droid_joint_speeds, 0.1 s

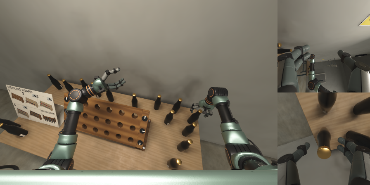R joints 16 30 77 29 -95 -67, 490 -446 162, -1 0 -100, 50 87 0, 74, tips 0 -46 146, 12 45 146, -12 45 146. L joints 6 15 105 104 -56 106, 549 102 473, 47 -87 17, -12 13 98, 74, tips 0 47 146, 12 -44 146, -12 -44 146. Torso joints 867. Base. Head 0 52. Camera 129 -1 862, 62 0 -78, 0 -100 0

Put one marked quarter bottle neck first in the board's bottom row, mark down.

[0.04, -0.13, -0.40, -0.14, 0.34, -0.15, 0.49, 0.000, 0.055, -0.005, 0.000, -0.061, 0.000, 0.000, -0.061, 0.000, 0.00, 0.00, 0.00, 0.00, 0.00, 0.00, 0.41, 0.000, 0.000, 0.000, 0.000, 0.000, 0.000, 0.000, 0.000, 0.000, 0.000, 0.000, 0.000, 0.00, 0.00, 0.00]
